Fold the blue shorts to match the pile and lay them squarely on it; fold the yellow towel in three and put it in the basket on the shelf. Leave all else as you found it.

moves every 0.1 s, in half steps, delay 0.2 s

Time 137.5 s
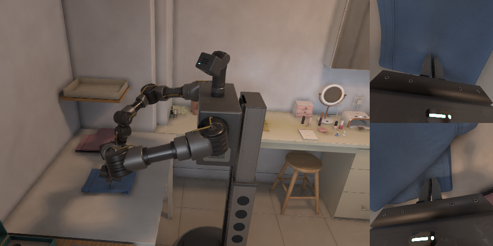C526 R402751619472596492404473504005e452659671 L408750567480594527598522496006e441661495

R516510503 L514508499
R518510501 L516508499
R518510501 L518508497
R522510499 L520508497
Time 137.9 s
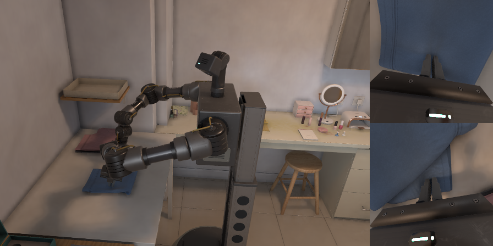C526 R404751619473596492404473504006e452659672 L410750567481594527598521496006e441662494

R524510499 L522508497
R526510499 L526508499
R528512499 L528508499
R532512500 L532510500
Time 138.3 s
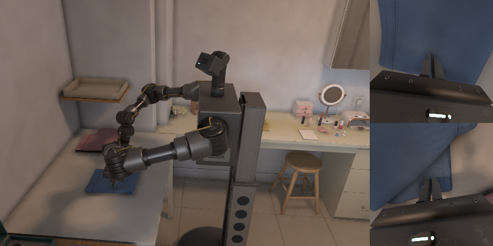C526 R408751619473596492404473504006e453660674 L413750567481594527598521496006e441662492

R536512500 L534510498
R538514500 L536510498
R542514498 L540512498
R544516500 L544512496
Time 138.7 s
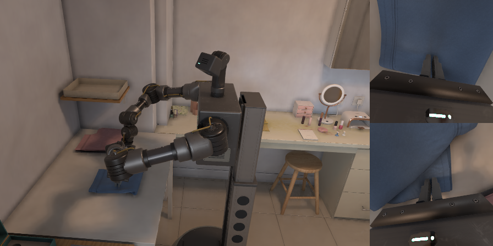C526 R413751618473596492404473504006e454661676 L419750567480594527598521496006e442663491

R548516500 L546512496
R550518500 L548514496
R552518499 L550514498
R556518499 L554514497
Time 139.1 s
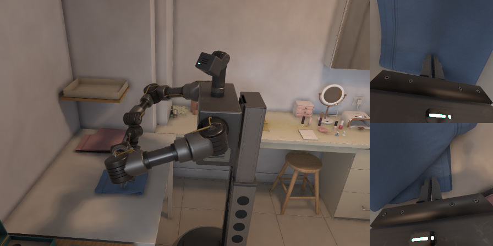C526 R421751618472596492404473504005e456662679 L427750566480594527598522496006e443665489

R558520499 L556516497
R558520499 L556516495
R560522499 L556516495
R560522499 L556516497
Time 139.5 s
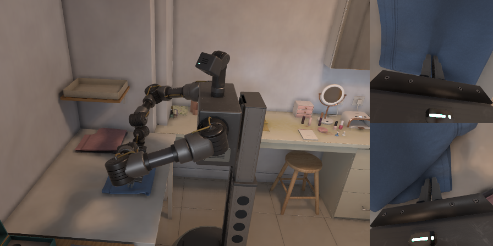C526 R431751617472596492404472504005e457663680 L437750566480594527598522496005e443667488

R560522499 L556518497
R560522499 L556518497
R560522499 L556518495
R558522499 L556518497
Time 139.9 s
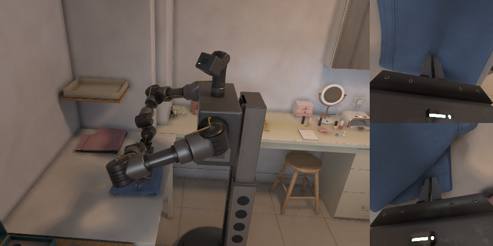C526 R441751617472596492404472504004e458665680 L447750565480594527598522497005e444669489

R554522499 L554518497
R550520500 L550516496
R550520500 L546516496
R544520500 L540516496
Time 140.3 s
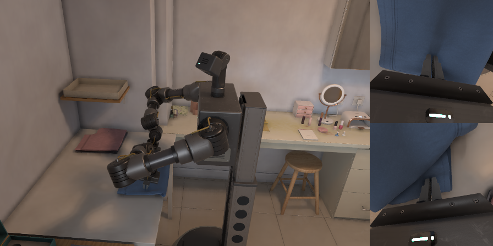C526 R451751616472596492404472504004e457667679 L457750565480594527598522496005e444671492

R540518500 L536514496
R532518502 L528514497
L516514499
hold
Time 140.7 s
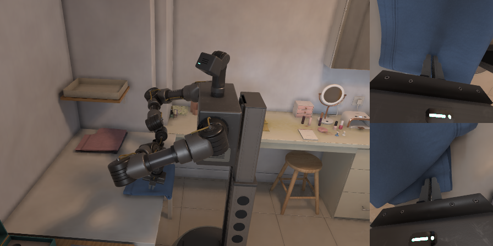C526 R458751616472596492404472504005e457668676 L464750564480594527598522496005e444672495

hold
hold
hold
hold
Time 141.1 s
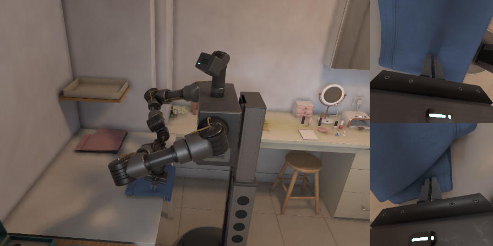C526 R459751616472596492404472504005e457668676 L465750564480594527598521496005e444672496

R508508502e498498496 L504504500e498496506
R508498502e490482492 L504494500e491478514
R504484500e483464485 L504482500e487460519
R502472500e477448481 L502470500e487452517
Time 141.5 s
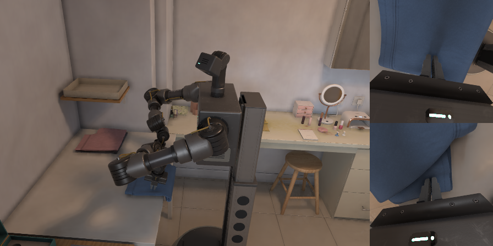C526 R459751616473596492404473504006e455666675 L465750564481594527598521496006e443670497

R500462500e475436479 L502462500e489452517
R502462500e477434479 L500462500e487446517
R500468500e483444479 L500468500e489446517
R500476500e487458483 L500476500e493456516
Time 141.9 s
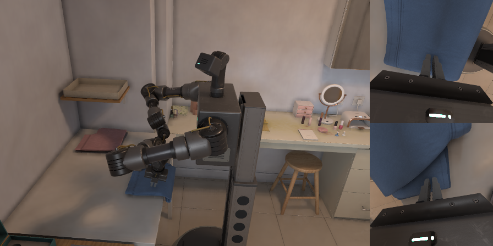C526 R460745616473596492404474504007e451655671 L466744564481595527598521496007e440660501

R500486500 L500488500e496474510
Le500488506
L500500500
hold
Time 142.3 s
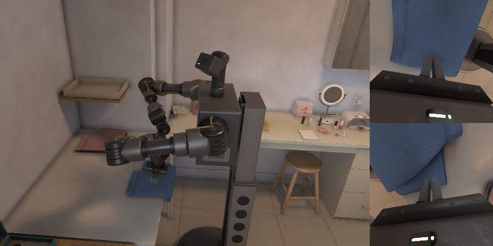C526 R460740616473596492404474504007e449649669 L465739564481595527598521496007e439653503

hold
B497500500
B490500500
B479500500
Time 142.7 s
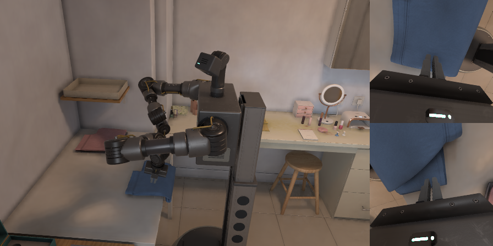C526 R460741616474596492404474504007e450649670 L466739564481595527598520496007e439653503

B467500500
L508498500500500502500 B457500500
B448500500
B441500500
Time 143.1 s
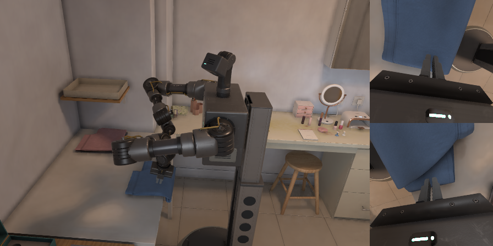C526 R472741615474596492403474504007e462649669 L478740563481595527598520496007e452653503

B436500500
B433500500
B432500500
B433500500
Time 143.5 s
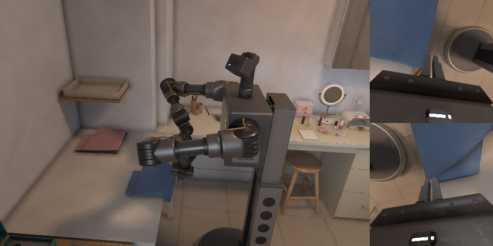C526 R499741614474596492404474504007e489649668 L505740563481595526598521496007e478654502

B436500500
B441500500
B447500500
B456500500
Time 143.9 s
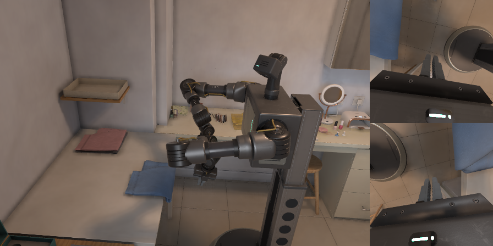C526 R527741613474596492404474504007e516649667 L533739561481594526598521496007e506654501

B465500500
B476500500
B488500500
hold
